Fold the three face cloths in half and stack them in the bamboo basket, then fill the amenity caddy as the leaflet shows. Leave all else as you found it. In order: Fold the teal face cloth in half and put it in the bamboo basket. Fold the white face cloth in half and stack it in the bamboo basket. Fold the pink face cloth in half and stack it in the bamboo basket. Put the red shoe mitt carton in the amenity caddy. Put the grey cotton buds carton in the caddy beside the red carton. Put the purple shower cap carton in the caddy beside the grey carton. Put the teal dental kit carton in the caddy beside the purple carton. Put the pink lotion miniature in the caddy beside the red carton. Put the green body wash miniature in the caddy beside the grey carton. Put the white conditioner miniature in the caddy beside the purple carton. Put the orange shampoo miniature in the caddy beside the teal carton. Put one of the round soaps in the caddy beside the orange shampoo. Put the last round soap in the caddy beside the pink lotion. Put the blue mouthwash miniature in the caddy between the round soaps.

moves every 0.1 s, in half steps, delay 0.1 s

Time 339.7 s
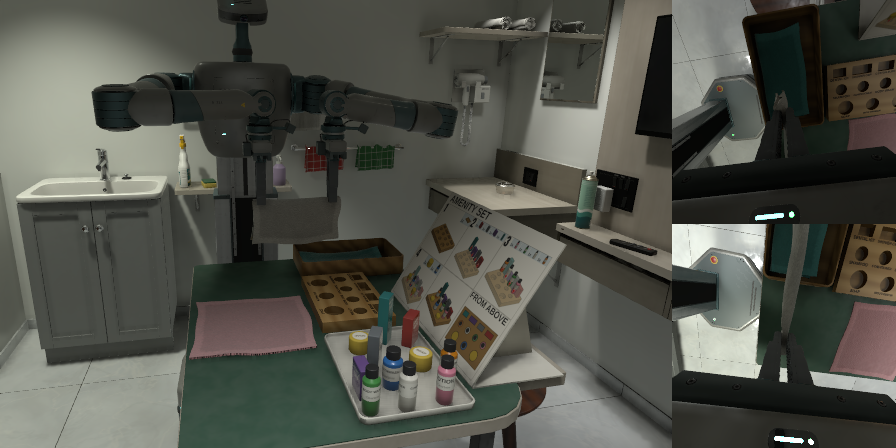C516 R458581581500600500523500403010e381516545 L507581592500600500523500403008e583524625

R556498537 L556498537
R556498537 L555498535
R555500535 L555498535e533482581
R555500535 L555498535
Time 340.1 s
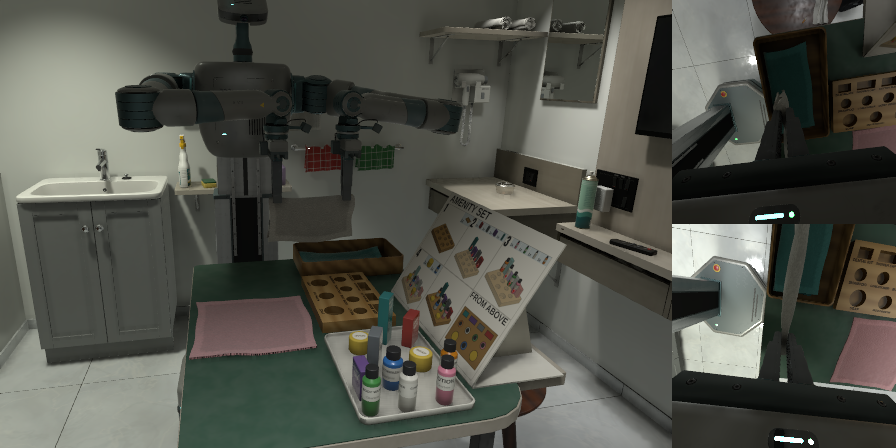C516 R468581587500600500523500403010e394516547 L517581598500600501523501403008e590522639

R555500535 L558500535
R556500534 L558500535
R556500534 L556500534
R555502532 L552500532
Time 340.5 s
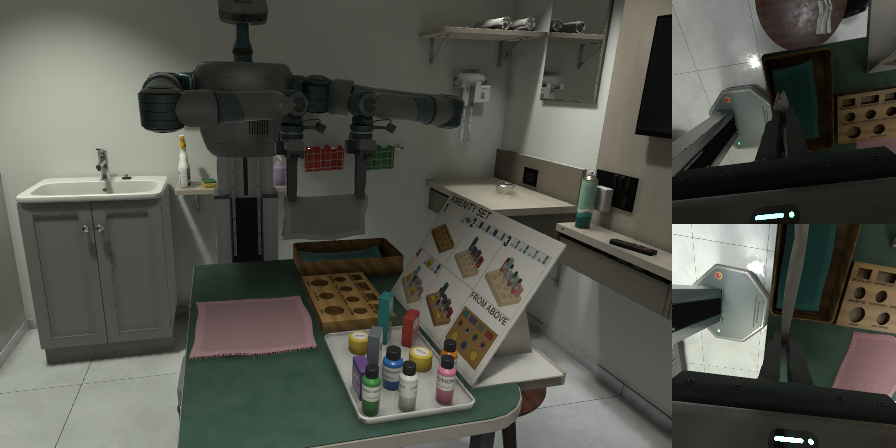C516 R478581593500600500523500403010e405516550 L527581604500600501523501403008e594519654

R548502528500500500497 L546500530
R540502524499500499497 L540500524
R529500519499500499497 L532500519
R520500514499500499497 L522500515
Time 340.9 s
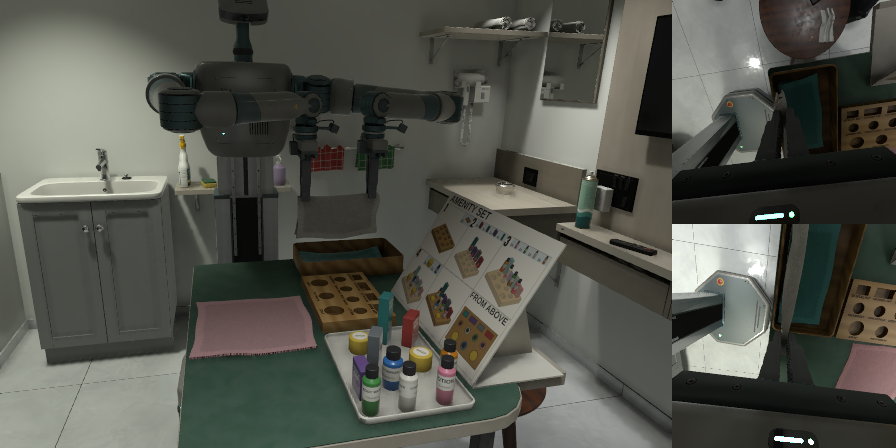C516 R486582597500600500523500403010e414517553 L535581608500600501523501403008e596516666

R510498510500500500497
R503498506500500500497 L503498506
R500498503501500499497
R499498501501500499497
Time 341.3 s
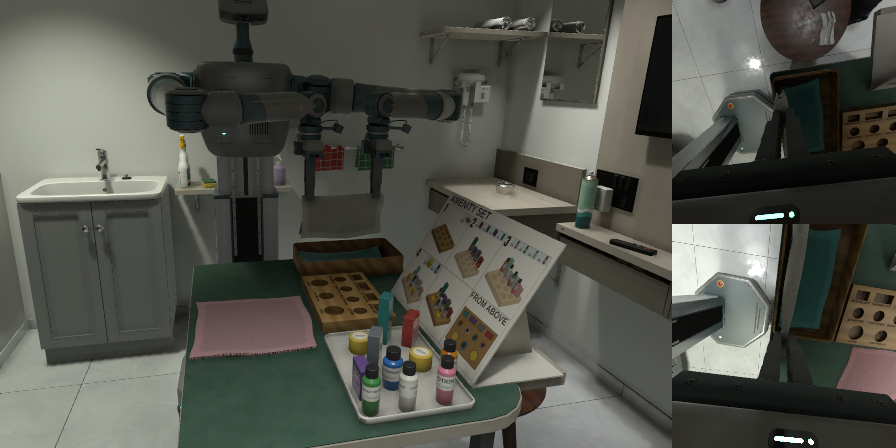C516 R488582598500600500523500403010e415517554 L536582609500600501523501403008e596516668

R497498500500500500497
hold
R497498503499500499497
hold
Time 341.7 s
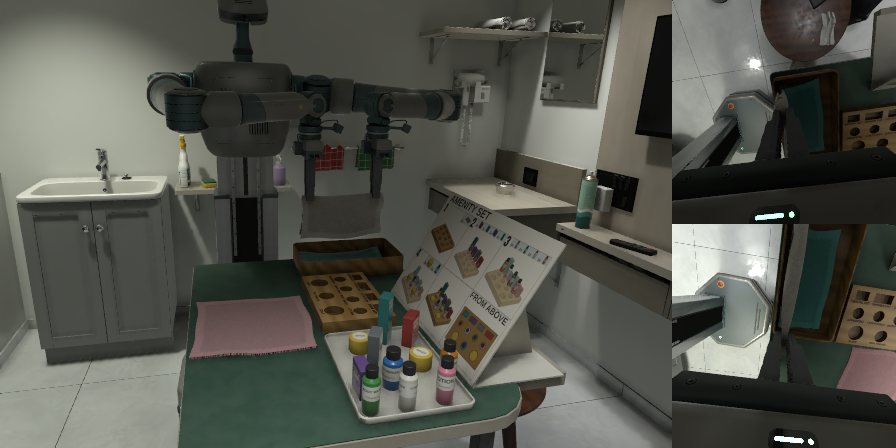C516 R488582598500600500523500403010e415517554 L536582609500600501523501403008e596516668

R497498503500500500500 L496498502
hold
R497498500500500500497
hold
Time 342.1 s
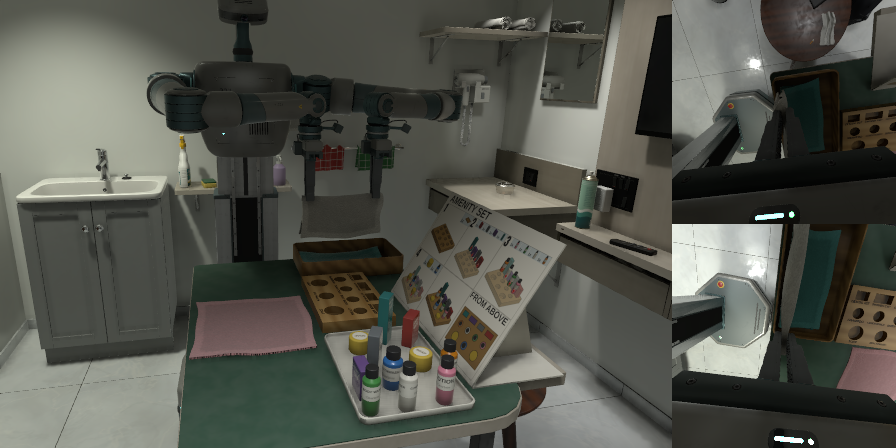C516 R488582598500600500523500403010e415517554 L536582609500600501523501403008e596516668

hold
R497498503500500500497 L496496502
hold
R499502504 L497500503
R500506506 L500506506
R502512507 L503512508
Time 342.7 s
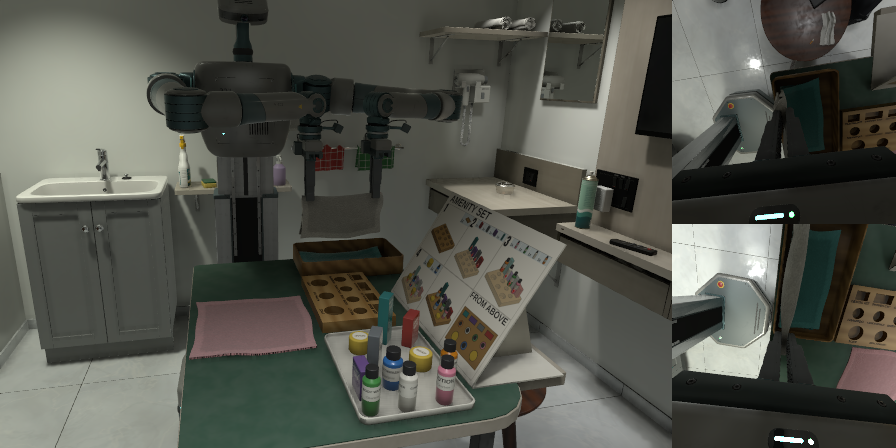C516 R488582598500600500523500403010e416517554 L536582609500600501523501403008e596516668

R505520510 L505518510
R505528510 L503526508
R503534508e509516505 L502532507
R502538504 L500538506
